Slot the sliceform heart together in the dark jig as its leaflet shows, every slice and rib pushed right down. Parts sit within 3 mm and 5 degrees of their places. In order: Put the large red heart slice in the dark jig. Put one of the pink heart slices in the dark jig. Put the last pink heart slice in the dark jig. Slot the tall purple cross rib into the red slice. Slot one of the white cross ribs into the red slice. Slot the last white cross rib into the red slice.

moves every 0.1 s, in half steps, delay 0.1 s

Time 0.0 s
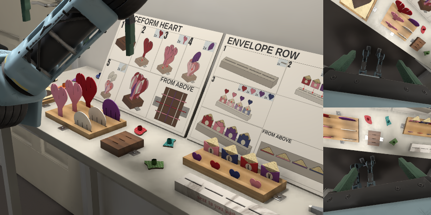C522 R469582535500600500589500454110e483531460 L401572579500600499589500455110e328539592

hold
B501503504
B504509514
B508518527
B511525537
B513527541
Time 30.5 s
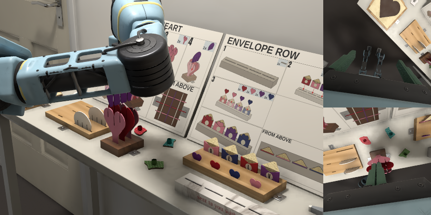C522 R480612555500600499568499427001e493574482 L371572598500600499596500471110e297539599

R500516497
R500524500
R500536500
R501544498
R501546498
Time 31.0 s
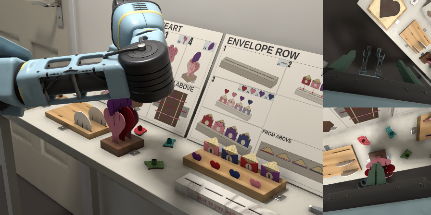C522 R480621555500600499568499427001e493577481 L371572598500600499596500471110e297539599

R500546500
R500546500
R498546499
R500538500
R500528500
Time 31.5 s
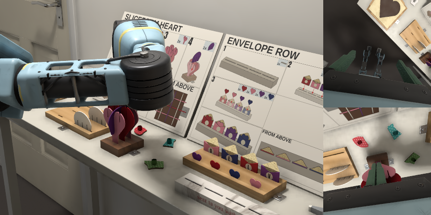C522 R480633555500600499568499427001e493580480 L371572598500600499596500471110e297539599

R500516500
hold
hold
hold
R500504500500502500510
R500504500500502500508
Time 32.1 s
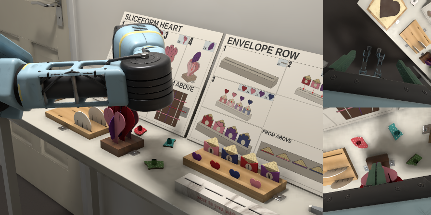C522 R480634555500600499568499427001e493581480 L371572598500600499596500471110e297539599

hold
hold
R500488500
R500466500
R500444500500498500500
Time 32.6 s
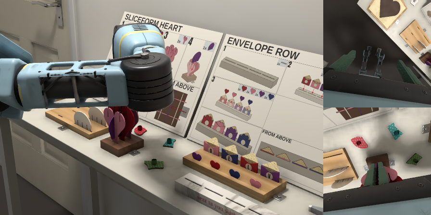C522 R480633555500600499568499427008e493581480 L371572598500600499596500471110e297539599

R500430500500496500500
R499436502500488500500e499482507
R496456505500474500500e500484510
R491476511499464502500e500484516
R484488518500462500500e498474522
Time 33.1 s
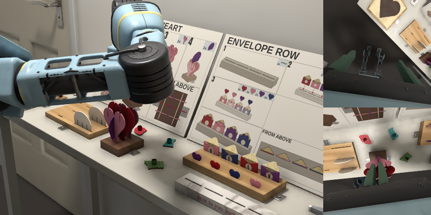C522 R480618556500600499578500437008e493577481 L371572598500600499596500471110e297539599

R476500524500462500503e497468526
R468508531500462500500e497466533
R466514534500462500500e496470540
R466516534500462500500
R467516533500462500504
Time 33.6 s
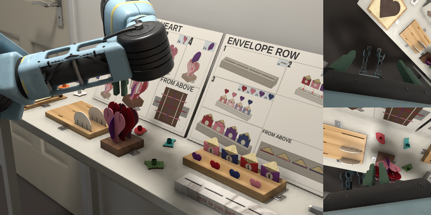C522 R471619564500600498596499473011e492567492 L371572598500600499596500471110e297539599

R468518531500462500500
R469516534502462501500
R469516534502462501500
R467516533500462500504
R467516533500464500500
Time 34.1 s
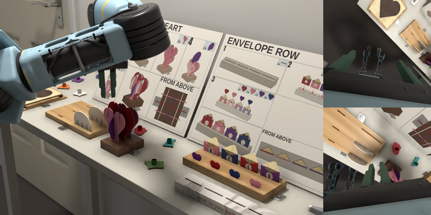C522 R463624573501600499600499506019e490562501 L371572598500600499596500471110e297539599

R467516533502464501500
R468516531502462501500
R468518531500462500503e488496544
R467520535500462500500e487502549
R469524534500462500500
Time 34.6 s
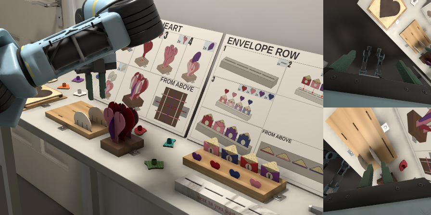C522 R453629583501600499589500545022e486559517 L371572598500600499596500471110e297539599

R473526527502462501500
R481530518502466501500
R489536511500474500500
R492544507500484500503
R498550503
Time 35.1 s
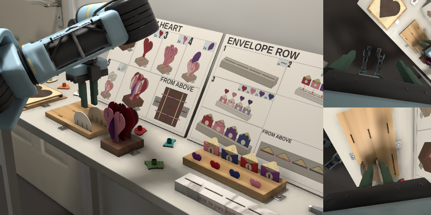C522 R448638588501600499574500568025e484561525 L371572598500600499596500471110e297539599

R500540500
R501518498
hold
hold
hold
hold
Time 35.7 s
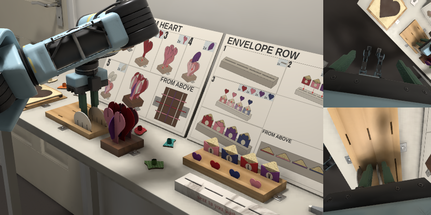C522 R448644588501600499573500568025e484563526 L371572598500600499596500471110e297539599

hold
R500500500500500500475
hold
hold
hold
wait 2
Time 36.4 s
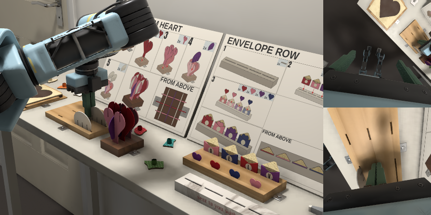C522 R448644588501600499573500568001e484563526 L371572598500600499596500471110e297539599

R500488500
R500468500
R500450500500504500500
R499438502500508500500
R500440500500516500500
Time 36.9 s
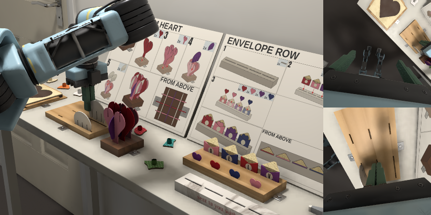C522 R448636588501600499575500566001e484559524 L371572598500600499596500471110e297539599

R501450498500528500500e499486489
R504460498500534500500
R508470493500534500500
R513474487500536500500
R518476481500536500500
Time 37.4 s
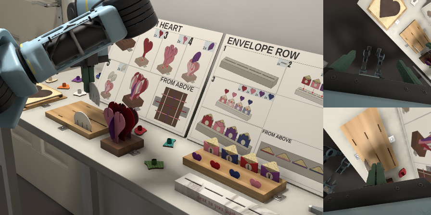C522 R450624586501600499590499543001e484555519 L371572598500600499596500471110e297539599

R524476476498536499500
R531478471497536500500
R537480463499536502500
R542480456500536500500
R543482455500534500500
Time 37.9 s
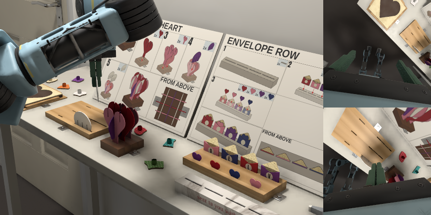C522 R456618579500600499599500513001e487555510 L371572598500600499596500471110e297539599

R540486458500534500500
R540488462498536499500
R538488464498536499500
R539488460498534499500
R544486453500532500500
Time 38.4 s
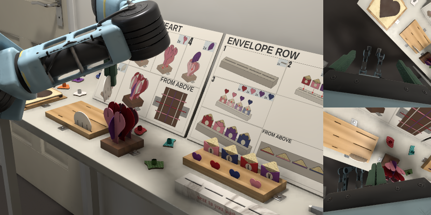C522 R469614567500600499597500475001e491563492 L371572598500600499596500471110e297539599

R548486451500534500500
R549488450498536499500
R544490456498536499500
R536492464498536499500
R525496474498536499500
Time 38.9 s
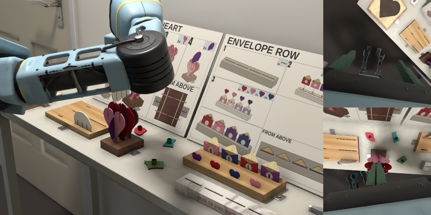C522 R481610554499600499583500445001e493575480 L371572598500600499596500471110e297539599

R516502482500534500500
R510510490500528500500
R504520495
R500520500
R499510502500500500500
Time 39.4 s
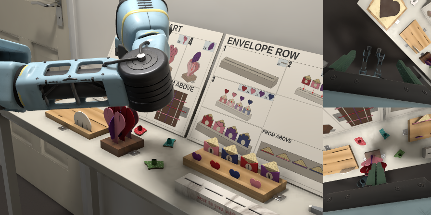C522 R484613551499600499568500427001e493580478 L371572598500600499596500471110e297539599

R500502500
hold
hold
R500504500
R500510500
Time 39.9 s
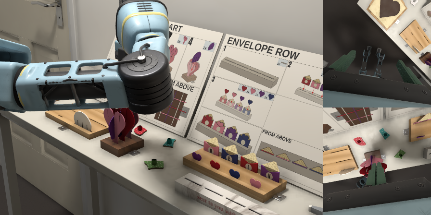C522 R484614551499600499568500427001e493580477 L371572598500600499596500471110e297539599

R500516500
R500524500
R500536500
R501544498
R500546500
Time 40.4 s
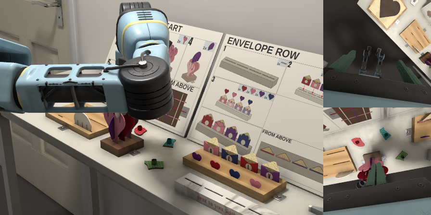C522 R484622551499600499568500427001e493584476 L371572598500600499596500471110e297539599

R500546500
R500538500
R500528500
R500514500
hold
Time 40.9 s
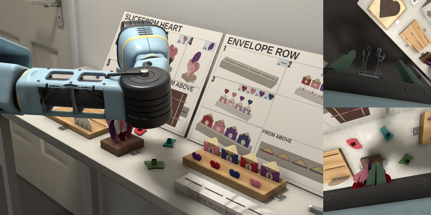C522 R484631551499600499568500427001e493587475 L371572598500600499596500471110e297539599

R500504500
hold
R500504500500500500510
R500504500500500500508
hold
hold
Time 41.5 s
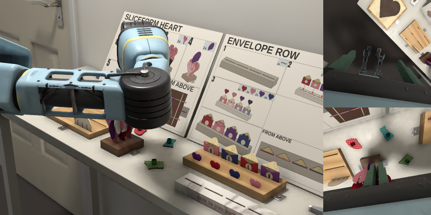C522 R484631551499600499568500427008e493587475 L371572598500600499596500471110e297539599

R500496500
R500476500
R500454500
R500442500
R499440502500498500500
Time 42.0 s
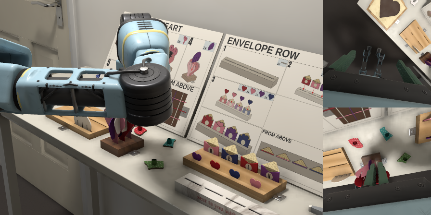C522 R484624550499600499569500427008e493586476 L371572598500600499596500471110e297539599

R495454503500484500500
R489472507500468500500
R484486510500462500500
R478494516500462500503e501476518
R468502521498462499500e502478520
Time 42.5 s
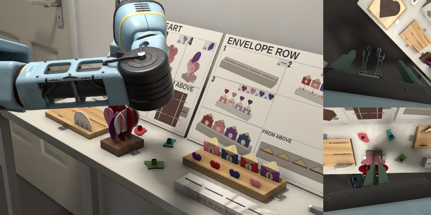C522 R481615553500600499586500448008e493577479 L371572598500600499596500471110e297539599

R462508523500462500505e499470527
R455516528500464500500e498462529
R450520532500464500507e497462536
R450524532499462502500
R454524530502462501500
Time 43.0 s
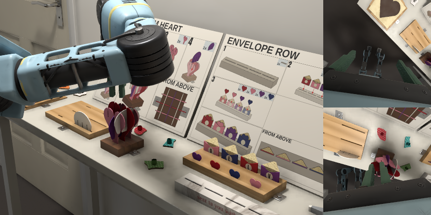C522 R470619560500600498598499478015e493570486 L371572598500600499596500471110e297539599

R455524528502464501500
R456522527500464500503
R456522527500462500500
R456522527502462501500
R451526530502464501500
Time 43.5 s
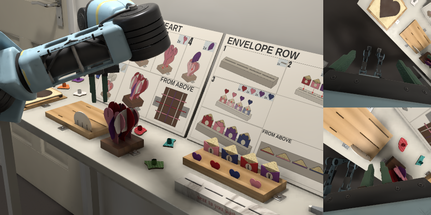C522 R456626568501600498598499518018e490560501 L371572598500600499596500471110e297539599

R446530534502464501503
R446532534500464500500
R450530532500464500500e485496562
R459528526502462501500
R470526519502462501503
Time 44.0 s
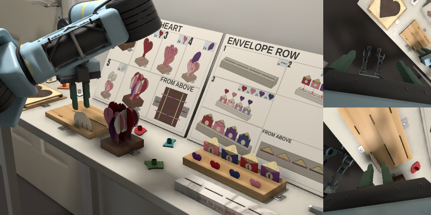C522 R443634577502600499586499551021e485557519 L371572598500600499596500471110e297539599

R479524514502466501500
R485524509500472500500
R492532504500484500500
R500538500
R501526498
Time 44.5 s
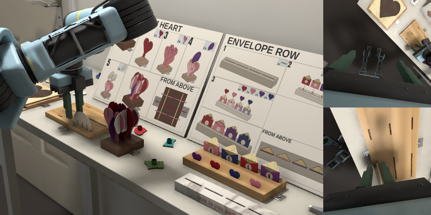C522 R439642579502600499573499568024e483558524 L371572598500600499596500471110e297539599

hold
hold
hold
R500500500500500500476
hold
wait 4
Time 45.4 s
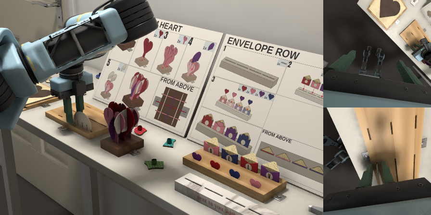C522 R439644579502600499573499568021e484560525 L371572598500600499596500471110e297539599

hold
hold
R500498500
R500484500
R502470501500504500500
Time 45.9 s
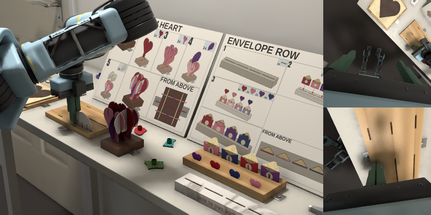C522 R439643579502600499573499568001e484560525 L371572598500600499596500471110e297539599

R504466498500518500500
R509466495500530500500
R516468492500536500500
R524470488500538500500
R531470483499536502500
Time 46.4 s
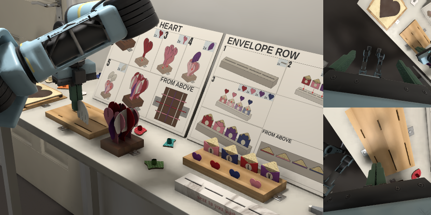C522 R443633577501600499589499545001e485556518 L371572598500600499596500471110e297539599

R535470482499536502500e515504455
R536472483500536500500e513506457
R535476482498536499500e512508461
R535476482498536499500
R534476483500536500500
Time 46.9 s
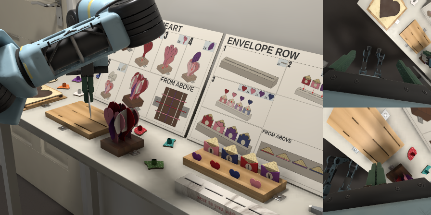C522 R451626573500600499599500516001e488557509 L371572598500600499596500471110e297539599

R535476482500536500500
R535476482498536499500
R534476483498538499500
R534476483500538500500
R535476482500536500500
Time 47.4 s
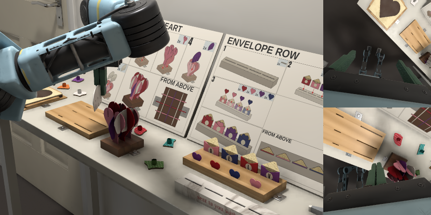C522 R462619567500600499597500476001e490560497 L371572598500600499596500471110e297539599

R536476483500536500500
R536476483498536499500
R536476480498534499500
R539474480500534500500
R538476481500536500500
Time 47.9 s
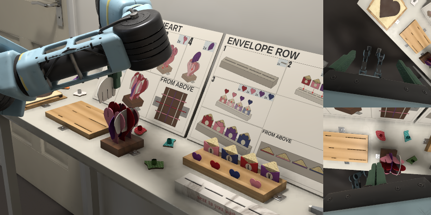C522 R471613562499600499586500448001e491563490 L371572598500600499596500471110e297539599

R527488485498536499500
R517500491498534499500
R508512496500522500500
R503522500500508500500
R500518500
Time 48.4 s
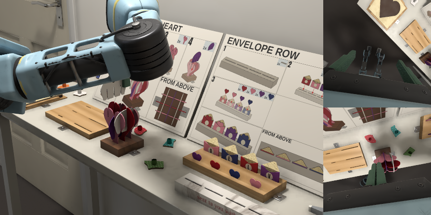C522 R476613560499600499568500427001e492567485 L371572598500600499596500471110e297539599

hold
hold
hold
R501504498
R501508498
R501516498
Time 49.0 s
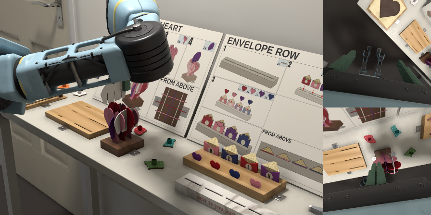C522 R476614559499600499568500427001e492568485 L371572598500600499596500471110e297539599

R501524498
R500534500
R500542500e504522498
R500548500
R500546500
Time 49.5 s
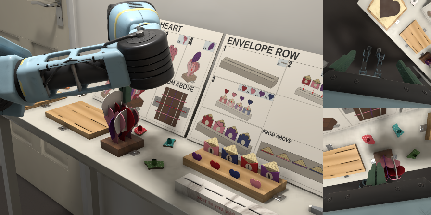C522 R476623559499600499568500427001e493571485 L371572598500600499596500471110e297539599

R500538500
R500528500
R500514500
hold
hold
R501504498500500500510
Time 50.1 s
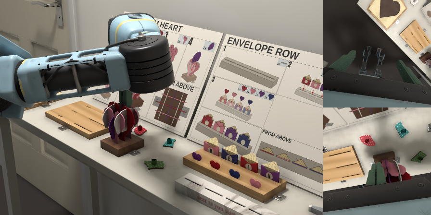C522 R476631559499600499568500427001e493574485 L371572598500600499596500471110e297539599

R501504498500500500508
hold
hold
R498496499
R500484500
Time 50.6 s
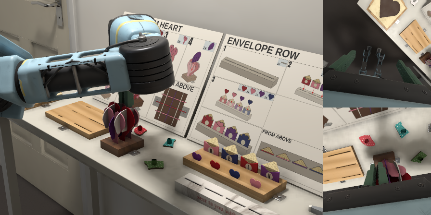C522 R476631559499600499568500427008e493574485 L371572598500600499596500471110e297539599

R499466502
R499444502
R500428500500500500532
R497422498
R492426494500500500540
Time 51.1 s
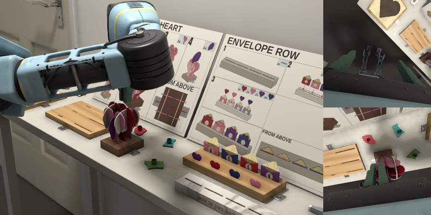C522 R476617559499600499568500427019e492569485 L371572598500600499596500471110e297539599

R489444489500500500534
R487464487
R492482491
hold
hold
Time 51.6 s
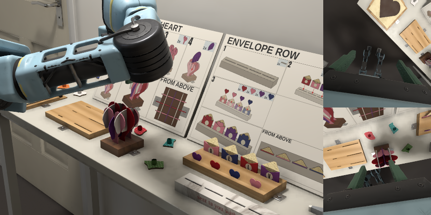C522 R474606557499600500568500427060e492567484 L371572598500600499596500471110e297539599

hold
hold
hold
hold
hold
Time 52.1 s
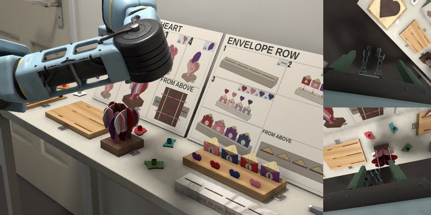C522 R474606557499600500568500427060e492567484 L371572598500600499596500471110e297539599

hold
hold
hold
hold
hold
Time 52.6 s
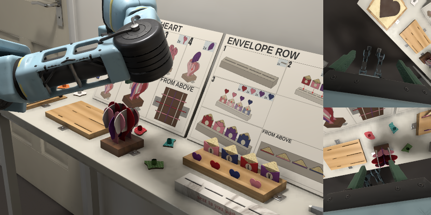C522 R474606557499600500568500427060e492567484 L371572598500600499596500471110e297539599

done
